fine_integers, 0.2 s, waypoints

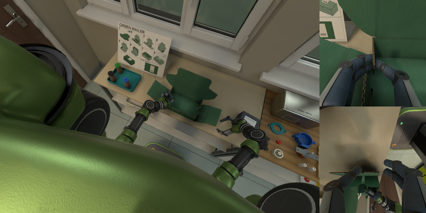R 449 -238 73, 0 52 -86, -100 -5 -3, 50, tips 0 -34 146, 12 33 147, -12 33 146. L 526 159 50, 88 3 -47, -1 -100 -9, 0, tips 0 9 145, 12 -6 145, -12 -4 146. Base. Camera 83 25 909, 35 17 -92, 43 -90 0
44931,-23823,7349,-19627,18532,5107,4995,0,-3392,14571,1151,3330,14673,-1151,3297,14643,52562,15861,4971,-26368,837,-15727,0,0,939,14480,1152,-602,14547,-1151,-372,14629,0,0,0

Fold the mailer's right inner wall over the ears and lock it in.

44915,-23657,4195,-19630,18538,5090,5028,0,-3369,14577,1151,3414,14664,-1152,3300,14701,52549,15777,4652,-26183,854,-15990,0,0,-1085,13460,1151,1395,13445,-1151,1132,13912,-2,0,0
